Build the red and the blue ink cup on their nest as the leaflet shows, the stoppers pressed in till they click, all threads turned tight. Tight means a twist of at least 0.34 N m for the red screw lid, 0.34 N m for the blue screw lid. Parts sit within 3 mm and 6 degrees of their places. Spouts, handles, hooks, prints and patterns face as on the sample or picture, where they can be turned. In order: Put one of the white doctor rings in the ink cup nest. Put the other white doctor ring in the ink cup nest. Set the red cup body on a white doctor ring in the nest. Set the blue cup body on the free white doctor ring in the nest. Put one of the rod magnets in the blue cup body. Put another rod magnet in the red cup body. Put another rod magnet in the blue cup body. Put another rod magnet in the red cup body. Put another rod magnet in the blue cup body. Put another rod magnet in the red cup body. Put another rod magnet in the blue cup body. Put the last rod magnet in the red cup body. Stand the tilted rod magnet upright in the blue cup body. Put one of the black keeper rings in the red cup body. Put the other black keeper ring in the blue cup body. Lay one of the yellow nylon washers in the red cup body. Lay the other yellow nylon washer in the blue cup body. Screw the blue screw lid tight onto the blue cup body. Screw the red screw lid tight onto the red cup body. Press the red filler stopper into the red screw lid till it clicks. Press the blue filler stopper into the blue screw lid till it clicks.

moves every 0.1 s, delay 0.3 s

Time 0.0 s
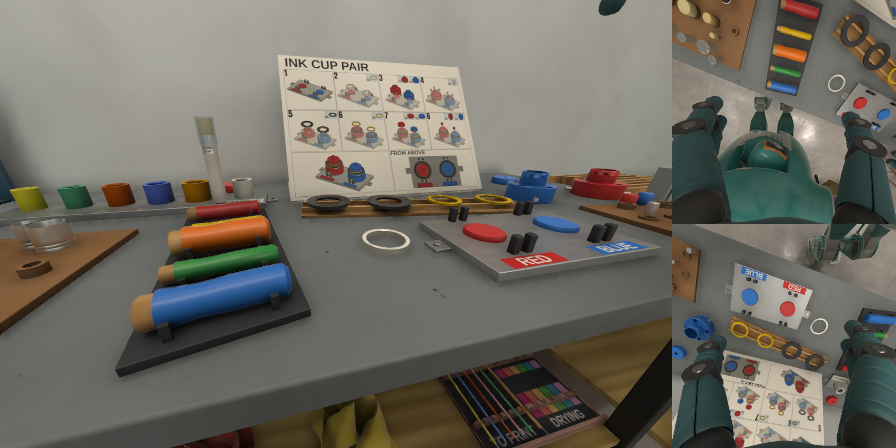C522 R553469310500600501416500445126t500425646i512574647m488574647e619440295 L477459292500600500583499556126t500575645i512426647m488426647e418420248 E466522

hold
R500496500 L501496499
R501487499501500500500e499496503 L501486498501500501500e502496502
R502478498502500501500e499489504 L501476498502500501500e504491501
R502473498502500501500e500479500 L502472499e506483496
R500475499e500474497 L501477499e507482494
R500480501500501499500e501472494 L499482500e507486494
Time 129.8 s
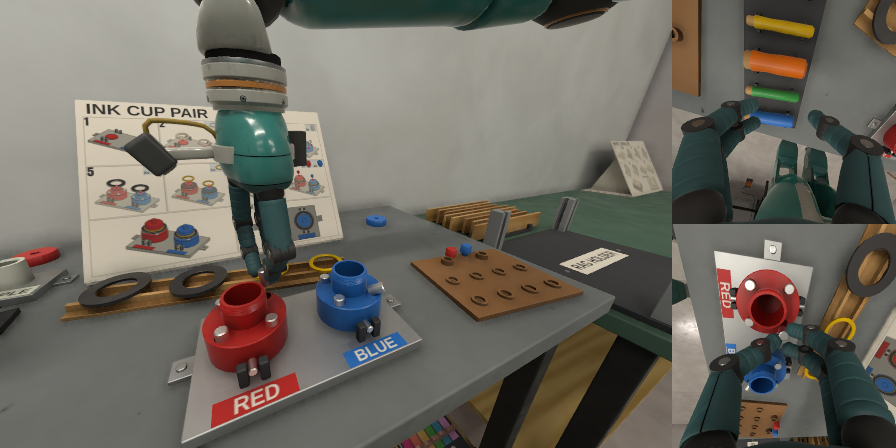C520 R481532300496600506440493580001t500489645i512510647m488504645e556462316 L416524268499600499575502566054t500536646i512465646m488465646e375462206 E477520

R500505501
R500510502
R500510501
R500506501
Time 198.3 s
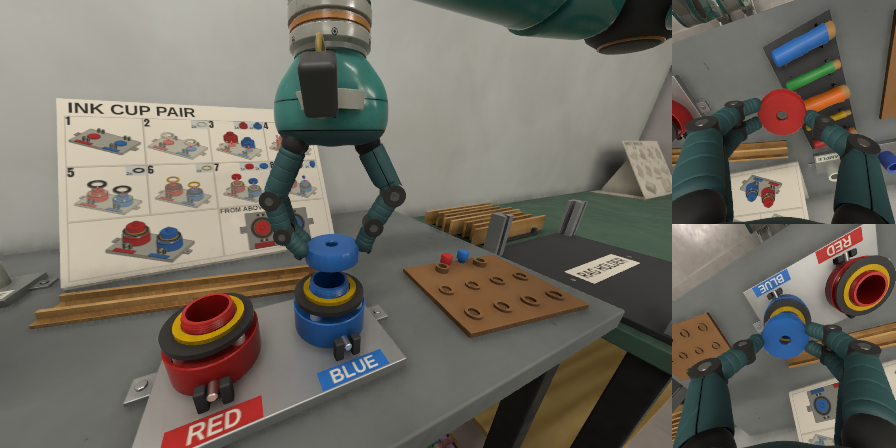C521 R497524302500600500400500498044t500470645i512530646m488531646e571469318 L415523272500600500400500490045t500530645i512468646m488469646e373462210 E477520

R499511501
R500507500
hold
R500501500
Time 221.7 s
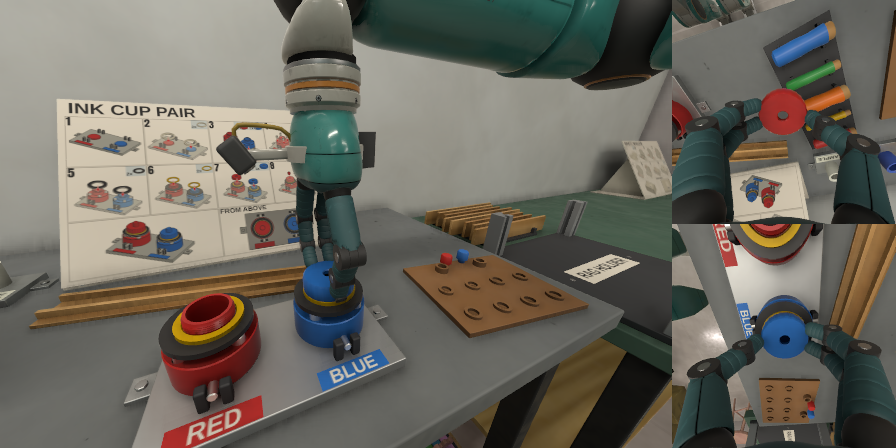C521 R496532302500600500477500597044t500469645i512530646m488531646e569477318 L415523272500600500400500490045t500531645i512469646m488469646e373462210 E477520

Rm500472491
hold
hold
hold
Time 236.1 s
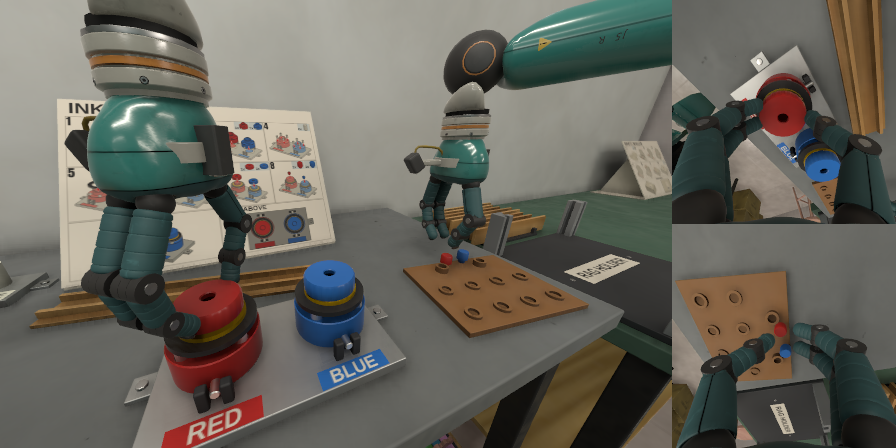C521 R543537337501600500474500597020t500481645i512518647m488518647e609470303 L471532294500600500543500590045t500531644i512470646m488469646e406470258 E477520

L502504499500560499500
L501504499500560499500
L501504499499560500500
L501504498499560500500
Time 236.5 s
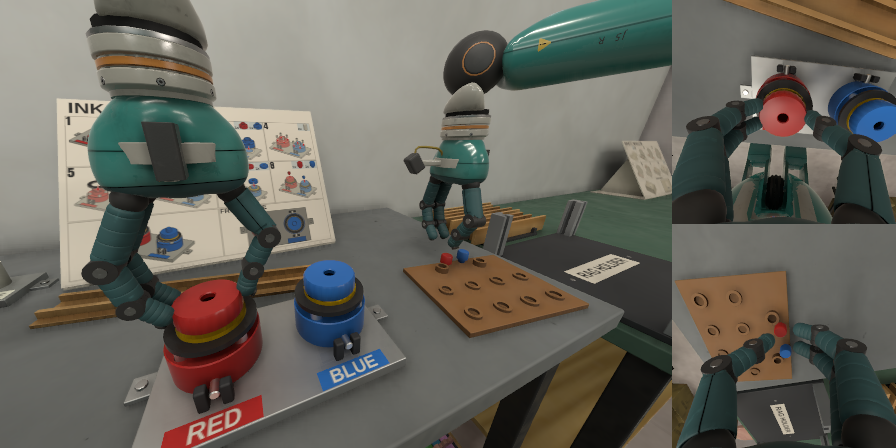C521 R543537337501600500474500597020t500481645i512518647m488518647e609470303 L472532294500600500597500524045t500531644i512470646m488469646e406470258 E477520

L501504498499560500500
L500504498500560499500
L500504498500560499500
L499504499499560500500e500499500
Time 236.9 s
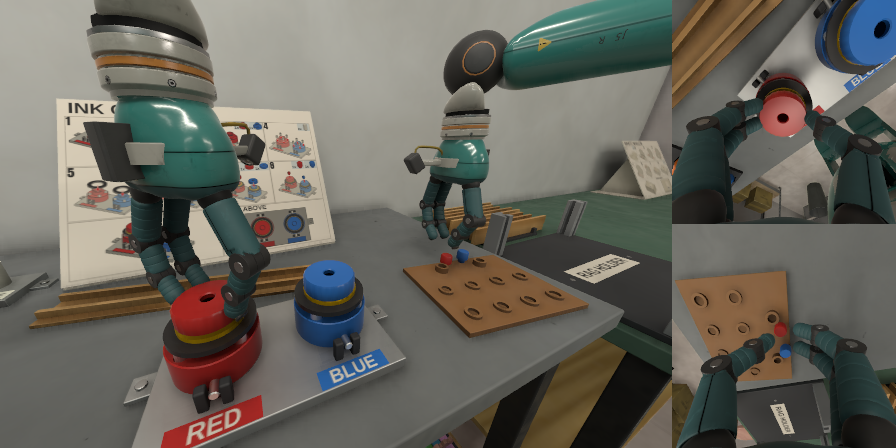C521 R543537337501600500474500597020t500481645i512518647m488518647e609470303 L472532294500600500579500439045t500531644i512470646m488469646e406470258 E477520

L499504499499560500500e500498500
L499504499499560500500
L499504499499559500500
L499504499499559500500
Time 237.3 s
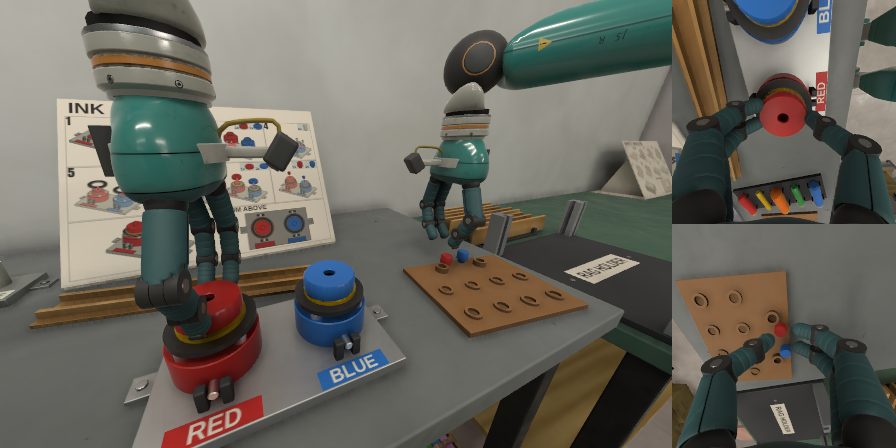C521 R543537337501600500474500597020t500481645i512518647m488518647e609470303 L472532294500600500513500401045t500531644i512470646m488469646e406470258 E477520

L499504499499556500500
L499504500499536500500
L500504500
L500504500500502500500
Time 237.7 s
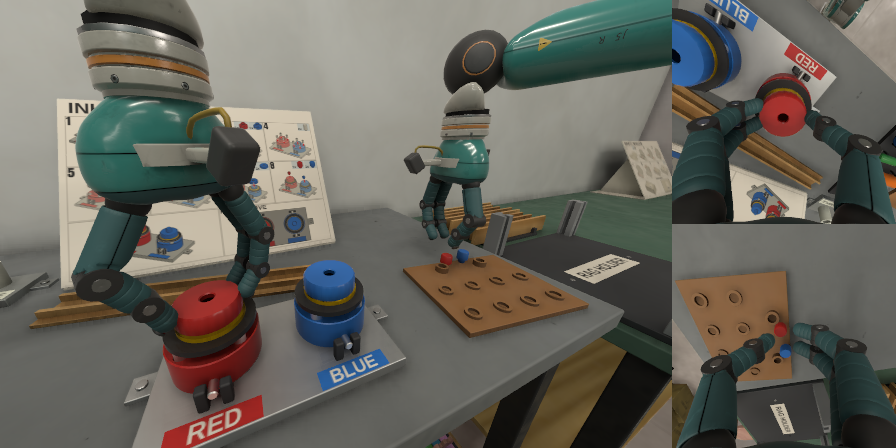C521 R543537337501600500474500597020t500481645i512518647m488518647e609470303 L471532293500600500425500434045t500531644i512470646m488469646e405469258 E477520

hold
hold
L500502500499499500500t500475492i500519495m500520495
L500500500499498500500t500491498i500507499m500507499
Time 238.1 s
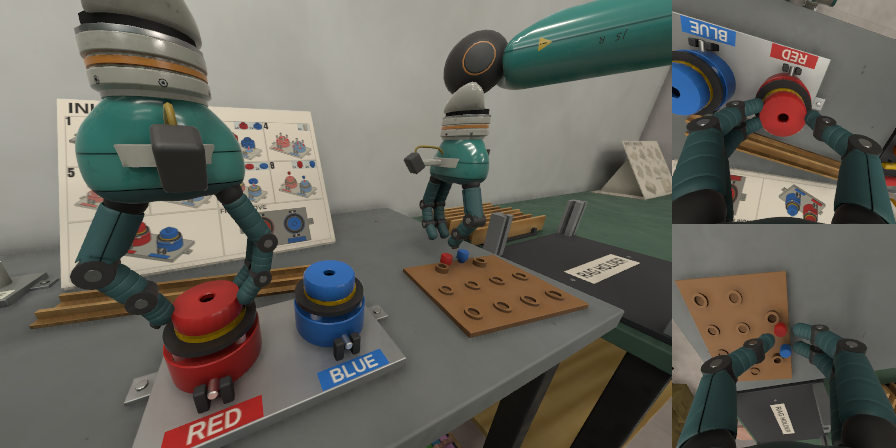C521 R543537337501600500474500597020t500481645i512518647m488518647e609470303 L471532293500600501418500443045t500531644i512470646m488469646e405469257 E477520

Lt500501500i500499500m500499500
L500500499500495500500t500502500i500498500m500498500
L501500500500476500500t500503500i500497500m500497500
L501500501500455500500
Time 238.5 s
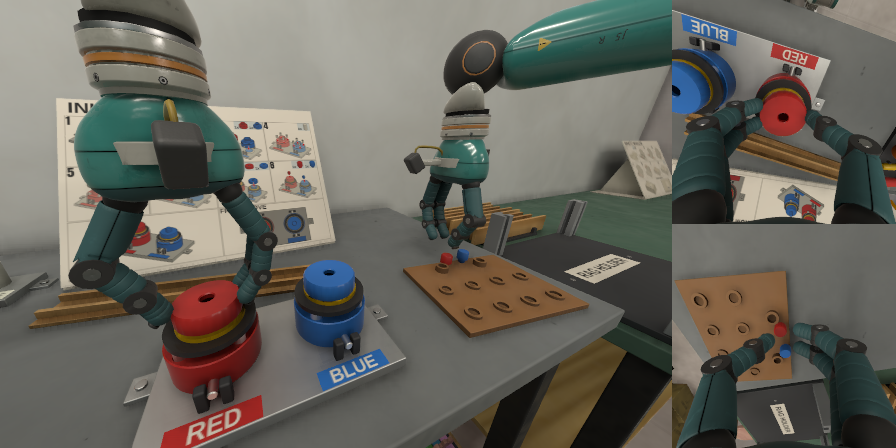C521 R543537337501600500474500597020t500481645i512518647m488518647e609470303 L471531293500600500419500441047t500533645i512469646m488468646e405469257 E477520

L501500501500445500500t500502500
L501500500500442500500m500499500
L501500500500441501500i500498500m500499500e501497501
L501501501500440501500
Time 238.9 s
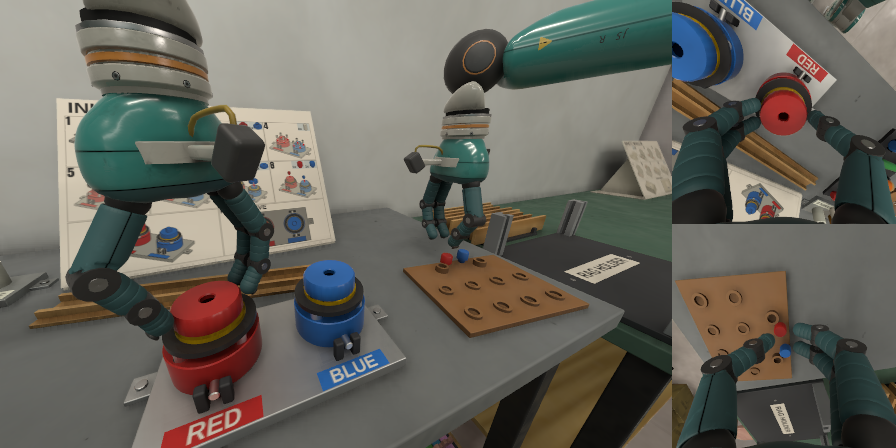C521 R543537337501600500474500597020t500481645i512518647m488518647e609470303 L472531293500600500463500407053t500535645i512466646m488465646e405470258 E477520

L500501501500441500500t500501500i500498500m500499500
L500500501500441500500t500501500
L500500501501441500500t500501501
L500500501501441500500
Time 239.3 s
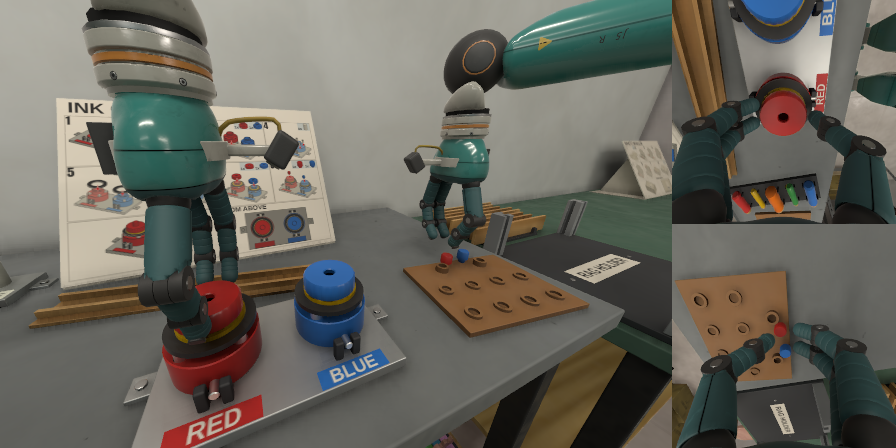C521 R543537337501600500474500597020t500481645i512518647m488518647e609470303 L472531294500600500549500413054t500536645i512465646m488465646e406469258 E477520

L500500500500440500500
L499500501500441500500
L499501501500442500500e500497500
L499501500500441500500
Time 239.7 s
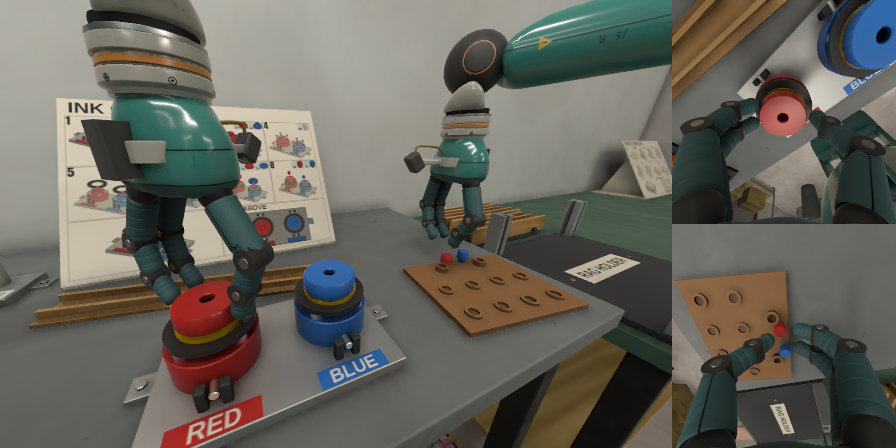C521 R543537337501600500474500597020t500481645i512518647m488518647e609470303 L472531294500600500599500484056t500537645i512464646m488464646e406469258 E477520

L499500500500440501500
L499500500500441501500
L499500500500441500500
L499500499500441500500
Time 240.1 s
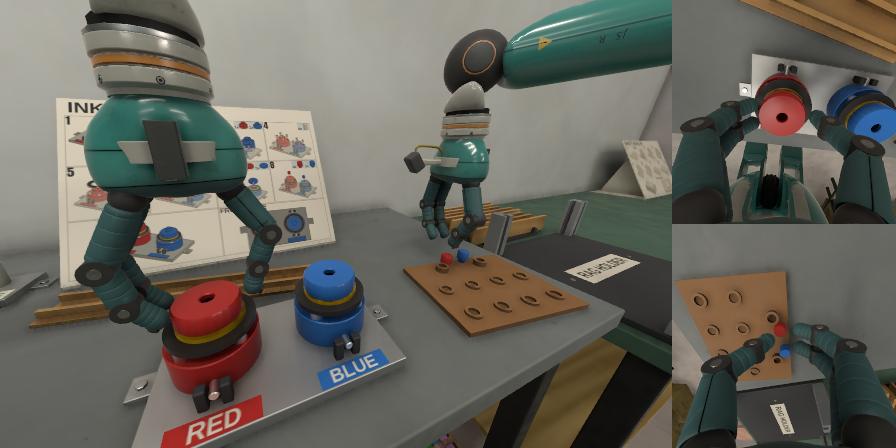C521 R543537337501600500474500597020t500481645i512518647m488518647e609470303 L471531294500600500574500567056t500537646i512464646m488464646e406469258 E477520

L499500499500441500500
L499500499500441500500
L500500499500441500500
L500500499500441501500
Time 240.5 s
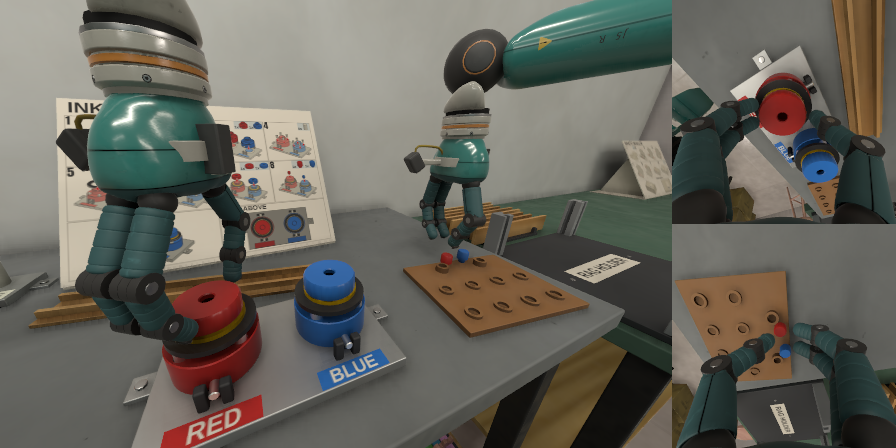C521 R543537337501600500474500597020t500481645i512518647m488518647e609470303 L471531294500600500495500600056t500537646i512464646m488464646e405469258 E477520

L500501499500441501500
L500501499500441500500
L501500499500441500500e500497499
L501500500500445500500
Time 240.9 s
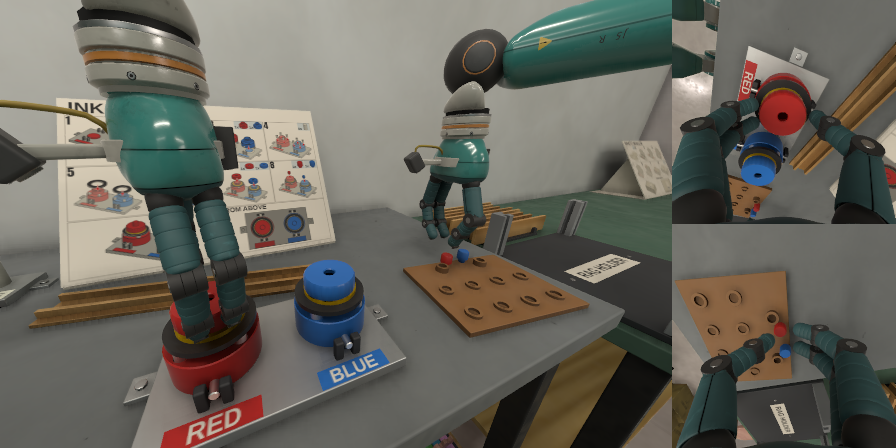C521 R543537337501600500474500597020t500481645i512518647m488518647e609470303 L471531294500600500419500559056t500537646i512464646m488464646e405469257 E477520

L500500500500465500500
hold
hold
hold
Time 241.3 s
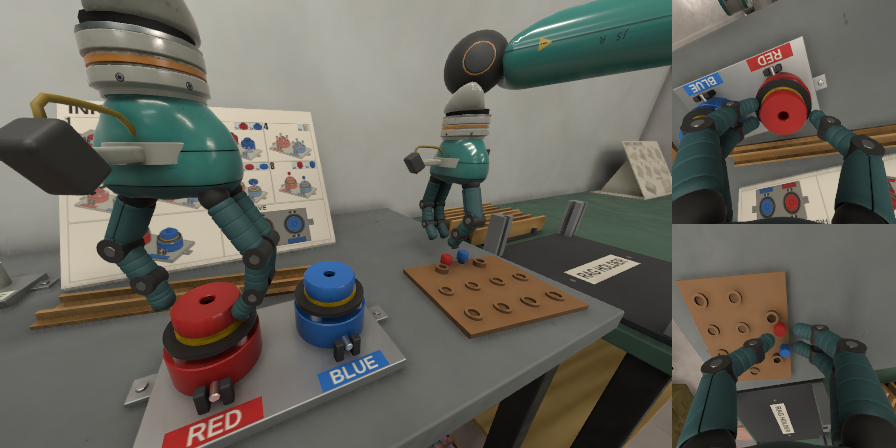C521 R543538337501600500474500597020t500481645i512518647m488518647e609471303 L471532293500600500401500489056t500537646i512464646m488464646e405469257 E477520

Lt500495500i500505500m500505500
L500500500500501500500
Lt500495500
Lt500499500i500504500m500499500
Lt500493499i500504500m500504500
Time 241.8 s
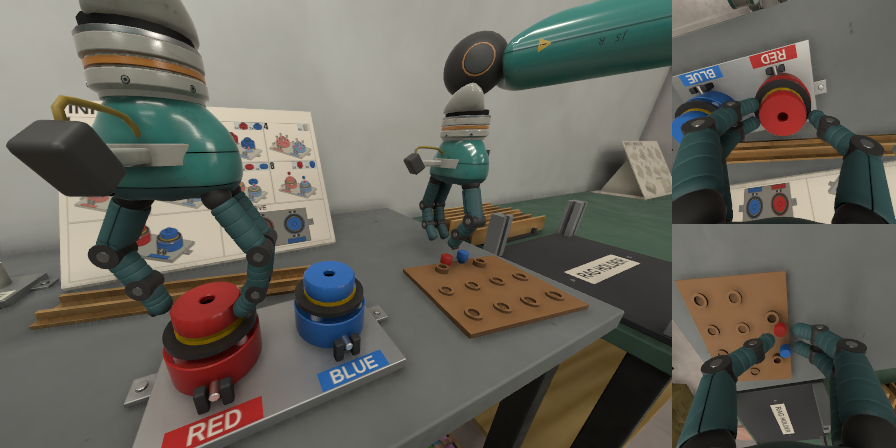C521 R543538337501600500474500597020t500481645i512518647m488518647e609470303 L471532293500600500401500488050t500534646i512467646m488467646e405469257 E477520

L500500500500504500500t500480494i500514497m500515497
L500503501500524500500t500469489i500523494m500524494
L500505501500546500500t500467487i500526492m500526492
L500504501500556500500t500467487i500527492m500527492
L500504501500559500500
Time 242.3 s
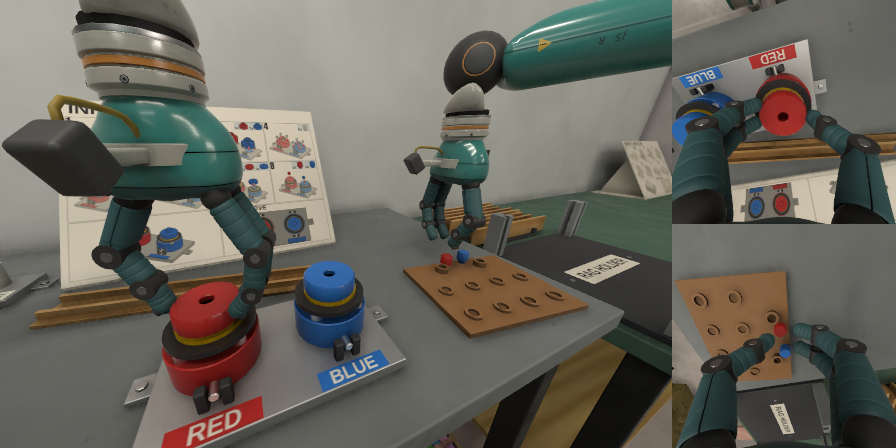C521 R543537337501600500474500597020t500481645i512518647m488518647e609470303 L471532293500600500400500496046t500531645i512469646m488468646e405469257 E477520

L500504501500560500500
L500504501500560500500
L500504501500560500500
L501504500500560500500
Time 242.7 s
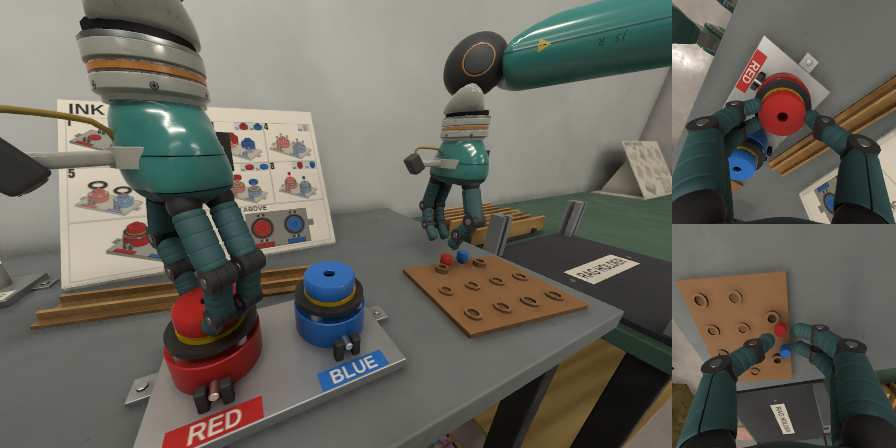C521 R543538337501600500474500597020t500481645i512518647m488518647e609471303 L471532294500600500422500563045t500531645i512469646m488469646e405469257 E477520

L501504500500559500500
L501504500500559500500e502498502
L501504500500560500500
L501504500500560500500
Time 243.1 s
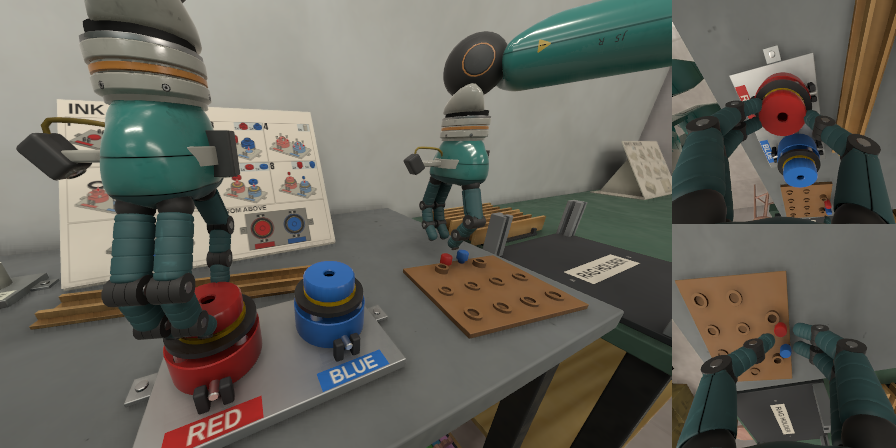C521 R543538337501600500474500597020t500481645i512518647m488518647e609471303 L471532294500600500511500599045t500531645i512469646m488469646e405470257 E477520

L501504500500560500500
L501504500500560500500
L501504499499560500500
L501504499499560500500
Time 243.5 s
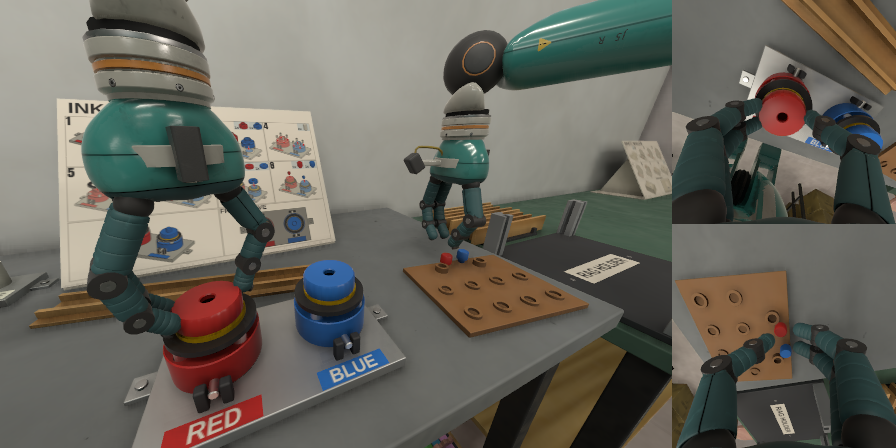C521 R543537337501600500474500597020t500481645i512518647m488518647e609470303 L471532294500600500584500554045t500530645i512469646m488469646e406469258 E477520

L501504499500559500500
L501504499500559499500
L500504499499560499500
L500504499499560500500
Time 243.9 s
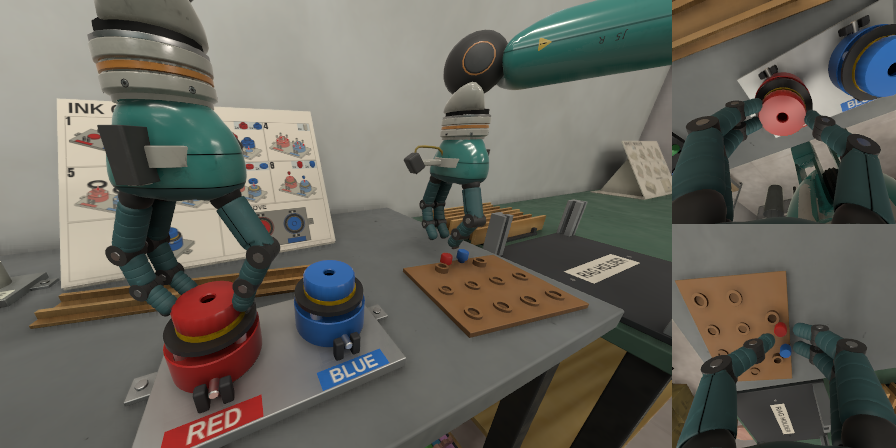C521 R543537337501600500474500597020t500481645i512518647m488518647e609470303 L472532294500600500595500468045t500531645i512469646m488469646e406469258 E477520

L500504499499559500500e500499500
L500504499499560500500e500498500
L500504499499560500500
L500504499499560500500
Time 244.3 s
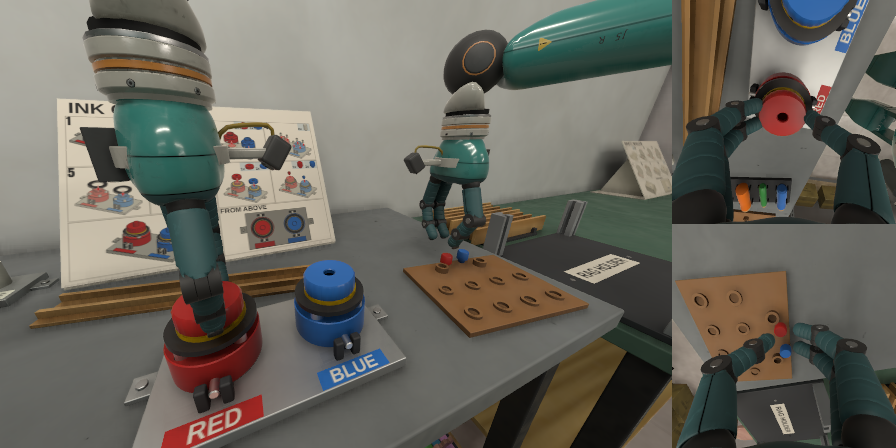C521 R543537337501600500474500597020t500481645i512518647m488518647e609470303 L472532294500600500535500406045t500531645i512470646m488469646e406469258 E477520

L500504499499559499500
L500504499499555499500
L500504499499535500500
L500504499499513500500
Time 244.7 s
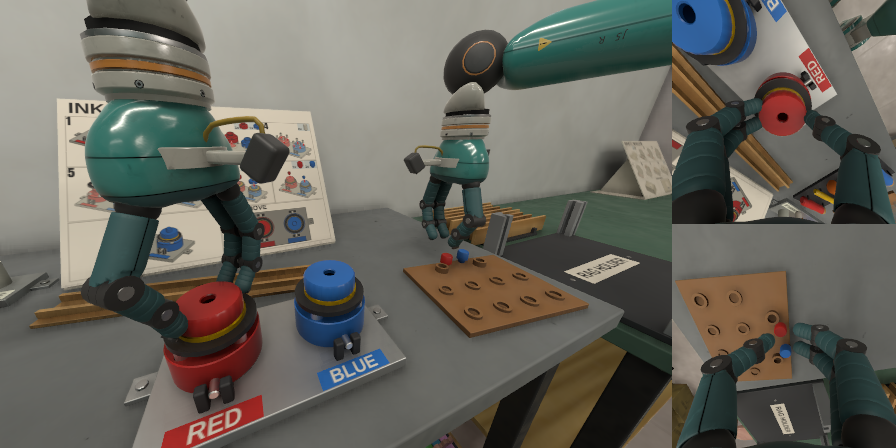C521 R543537337501600500474500597020t500481645i512518647m488518647e609470303 L471532294500600500449500414045t500531645i512470646m488469646e405469258 E477520

hold
hold
L500501500500499501500t500475492i500520495m500521495
L500499500500498501500t500491498i500507499m500507499
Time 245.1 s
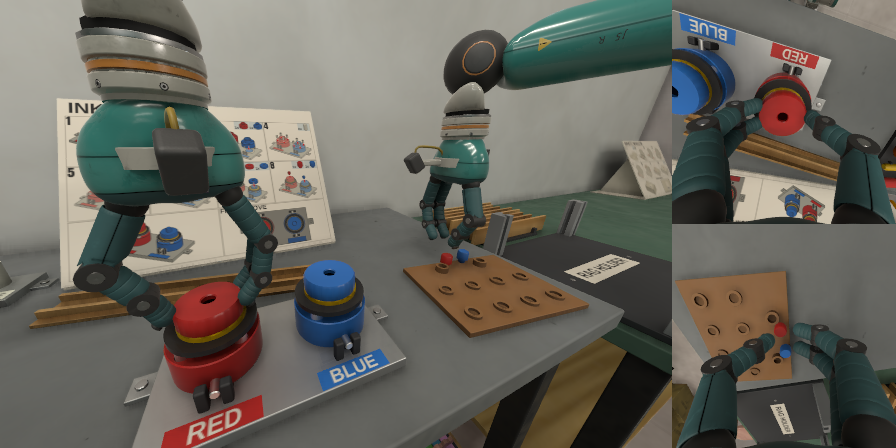C521 R543537337501600500474500597020t500481645i512518647m488518647e609470303 L471532293500600500418500443045t500531645i512470646m488469646e405469257 E477520

Lt500501500i500499500m500499500
L500500500500496500500t500502500i500498500m500498500
L501500500500477500500t500503500i500497500m500497500
L501500500500456500500t500503500i500497500m500497500
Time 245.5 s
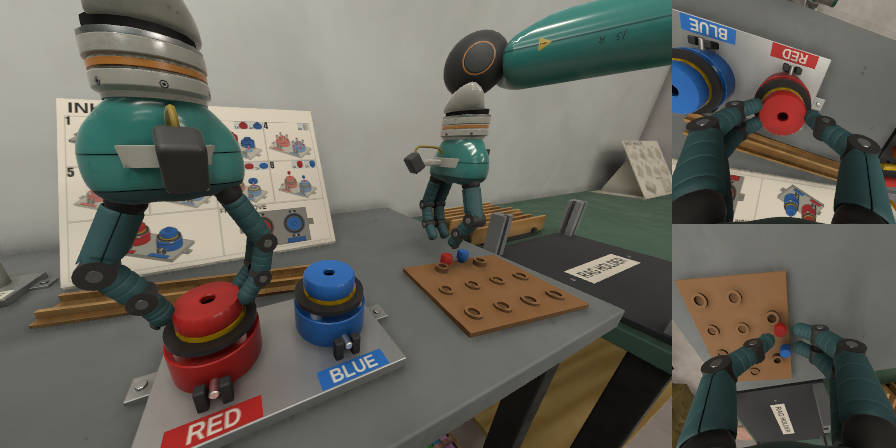C521 R543537337501600500474500597020t500481645i512518647m488518647e609470303 L471532293500600500419500441047t500532645i512469646m488468646e405469258 E477520

L501500500500446500500
L501500500500443500500i500498500m500499500e501497500
L501500500500443500500t500501500
L501500501500443500500t500501500
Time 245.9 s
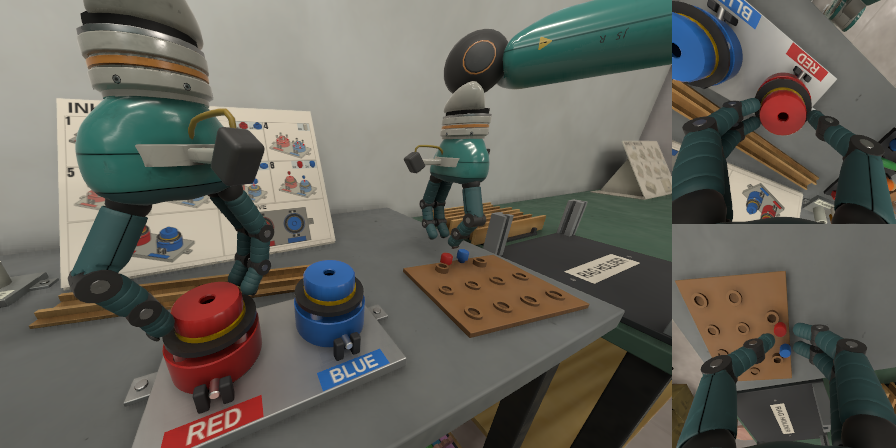C521 R543537337501600500474500597020t500481645i512518647m488518647e609470303 L471532293500600500462500408053t500536645i512466646m488465646e406469258 E477520

L501501501500442500500
L500500501500442500500i500499500m500499500
L500500501501443500500
L500501501501443501500
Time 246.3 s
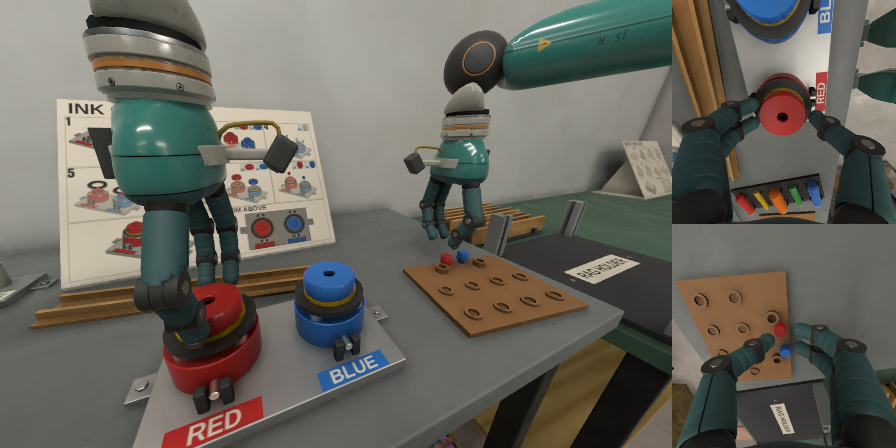C521 R543538337501600500474500597020t500481645i512518647m488518647e609470303 L472532294500600500546500411055t500536645i512465646m488464646e406468258 E477520

L500501501500443500500
L499500501500443500500
L499500500500442500500e499496500
L499500500500446500500
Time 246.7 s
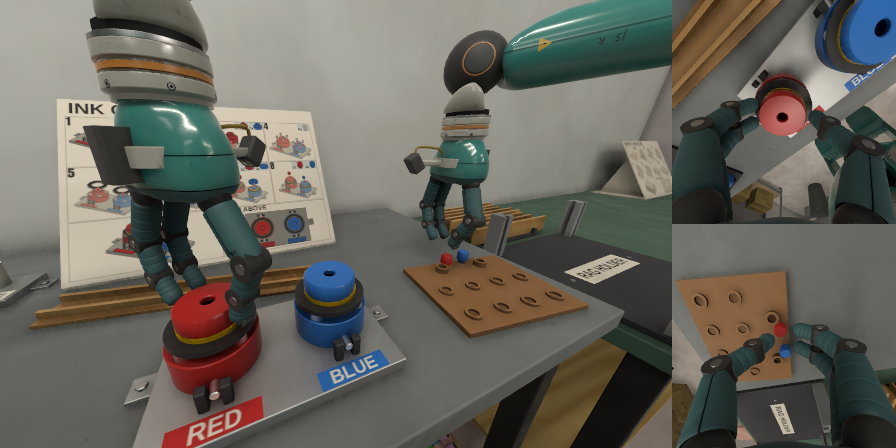C521 R543537337501600500474500597020t500481645i512518647m488518647e609470303 L472532294500600500597500477056t500537645i512464646m488464646e406469258 E477520

L499500500500467500500
L500500500500488500500
L500500500
hold
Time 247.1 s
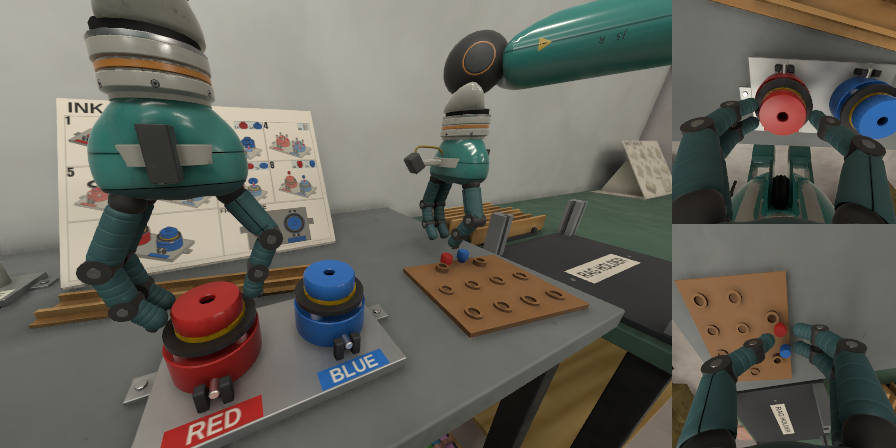C521 R543537337501600500474500597020t500481645i512518647m488518647e609470303 L471532294500600500588500547056t500537645i512464646m488464646e406467258 E477520

Lt500496500i500504500m500504500
L500500500500501500500i500505500m500505500
L500500500500502500500t500495500
Lt500496500i500505500m500501500
Lt500500501i500500501
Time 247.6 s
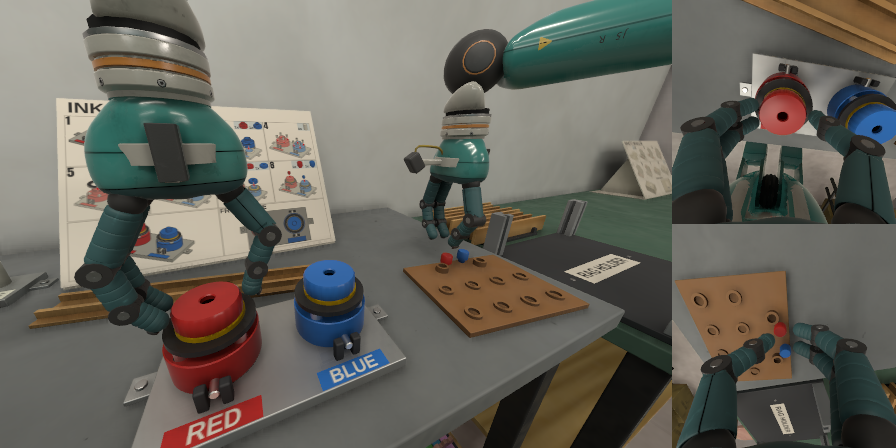C521 R543537337501600500474500597020t500481645i512518647m488518647e609470303 L471532294500600500587500548051t500534645i512466646m488466646e406468258 E477520

Lt500488497i500509498m500510498
L500501500500503500500t500476492i500519495m500520495
L501503500500518500500t500467487i500526492m500527493
L501505500500534500500
L501505500500540500500t500468487i500527492m500527492
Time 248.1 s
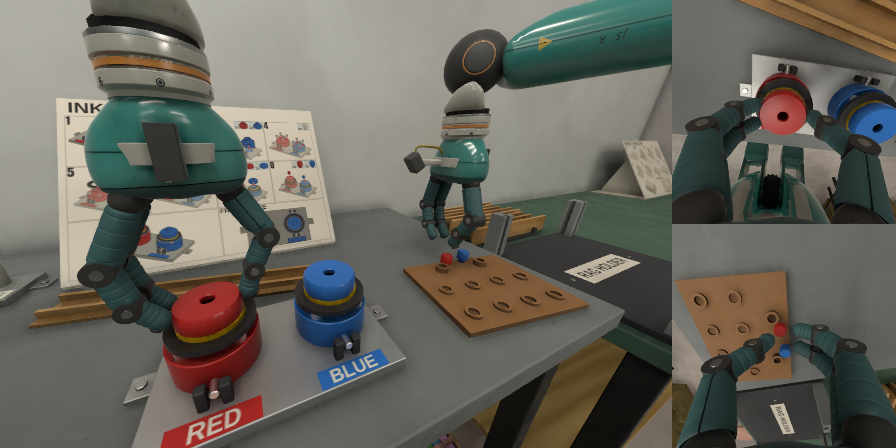C521 R543537337501600500474500597020t500481645i512518647m488518647e609470303 L471532294500600500588500547047t500532645i512469646m488468646e406468258 E477520

L501505500500538500500
L500505500500524500500t500469488
hold
hold
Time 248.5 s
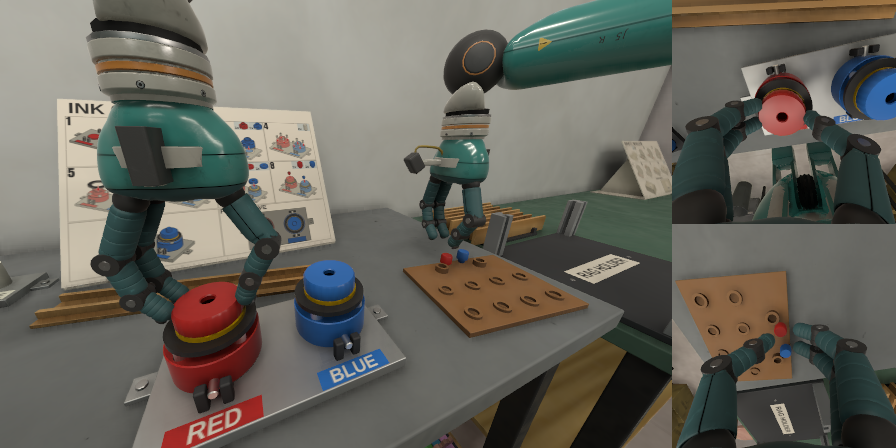C521 R543537337501600500474500597020t500481645i512518647m488518647e609470303 L472532294500600500600500501044t500530644i512469646m488468646e406468258 E477520

hold
L500504500499513500500
L500505500499526500500
L500505500499531499500
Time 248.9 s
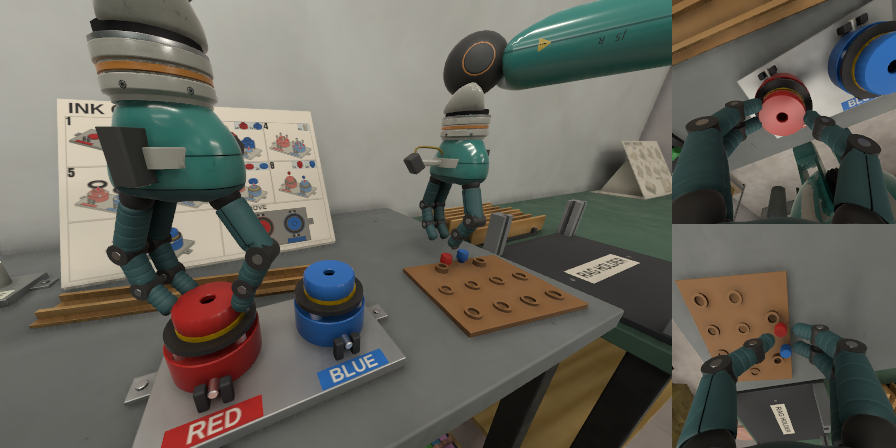C521 R543537337501600500474500597020t500481645i512518647m488518647e609470303 L472532294500600501599501487044t500530644i512469646m488468646e406468258 E477520

L500505500499531499500
L500505500500531500500
L500505500500531500500
L500505500499531500500
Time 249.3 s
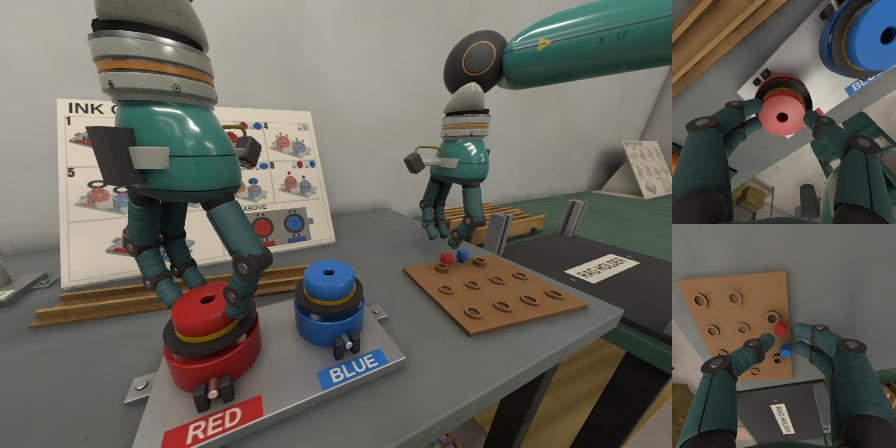C521 R543537337501600500474500597020t500481645i512518647m488518647e609470303 L472532294500600500588500453044t500530644i512469646m488468646e406468258 E477520

L500505500499529500500
L501505500499518500500
L500505500499507499500
hold
